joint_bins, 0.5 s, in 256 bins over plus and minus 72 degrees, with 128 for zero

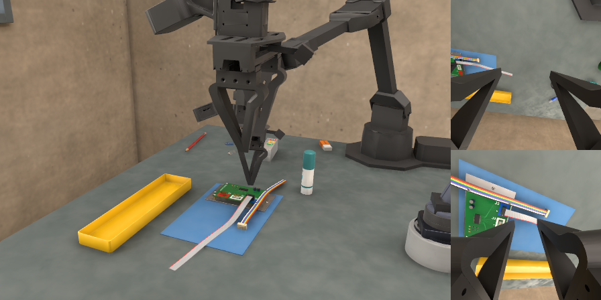R joints 55 27 81 8 62 34, 335 -38 79, 1 21 -98, -31 93 20, 30. L joints 49 -9 94 -1 94 48, 268 236 258, 2 -1 -100, 1 100 -1, 66. Camera 166 649 389, 28 -90 -34, -95 -30 0

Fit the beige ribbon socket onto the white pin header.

133 140 104 120 149 211 117 127 122 134 128 128 127 255
